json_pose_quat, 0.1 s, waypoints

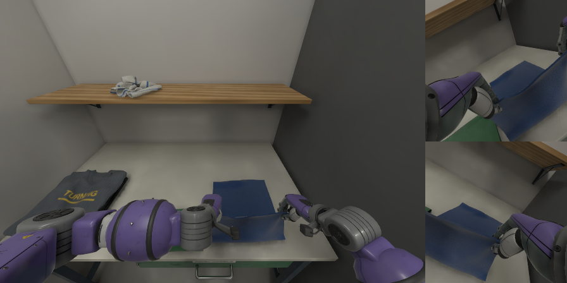R 362 -256 945, 9 15 -99, 100 0 9, 0, tips 16 45 123, 24 56 126, 4 52 124, -12 49 122. L 358 -20 948, 7 -16 -99, -99 10 -9, 0, tips 15 -41 124, 16 -56 125, 4 -53 124, -12 -49 122. Base. Head 0 34. Camera 93 0 1452, 83 0 -56, 0 -100 0
{"right": {"position": [0.362, -0.256, 0.945], "rotation": [0.020, -0.701, -0.708, -0.083], "gripper": 0.000, "thumb": [0.016, 0.045, 0.123], "index": [0.024, 0.056, 0.126], "middle": [0.004, 0.052, 0.124], "ring": [-0.012, 0.049, 0.122]}, "left": {"position": [0.358, -0.020, 0.948], "rotation": [0.026, 0.666, -0.741, 0.082], "gripper": 0.000, "thumb": [0.015, -0.041, 0.124], "index": [0.016, -0.056, 0.125], "middle": [0.004, -0.053, 0.124], "ring": [-0.012, -0.049, 0.122]}, "base": [0.000, 0.000, 0.000], "head": [-0.001, 0.599]}

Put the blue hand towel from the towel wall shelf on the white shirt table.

{"right": {"position": [0.361, -0.254, 0.936], "rotation": [0.018, -0.702, -0.707, -0.085], "thumb": [0.019, 0.069, 0.110], "index": [0.020, 0.037, 0.117], "middle": [0.005, 0.047, 0.122], "ring": [-0.012, 0.050, 0.122]}, "left": {"position": [0.356, -0.020, 0.931], "rotation": [0.023, 0.665, -0.742, 0.084], "thumb": [0.019, -0.069, 0.109], "index": [0.020, -0.038, 0.117], "middle": [0.004, -0.047, 0.121], "ring": [-0.013, -0.050, 0.122]}, "base": [0.001, 0.000, 0.000], "head": [-0.003, 0.598]}
